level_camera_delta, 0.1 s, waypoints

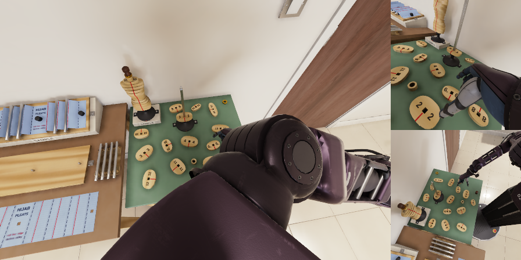R 104 635 287, -38 91 -18, -43 0 90, 53, tips 13 -6 105, 13 84 105, 5 36 62, -8 34 56, -17 33 50. Base. Head -49 61. Camera 730, 0 87 49, 100 0 0

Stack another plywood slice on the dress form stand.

R493525476499503498501t500499500i500501501m500500499r500500500l500500500 B500500500 E505500
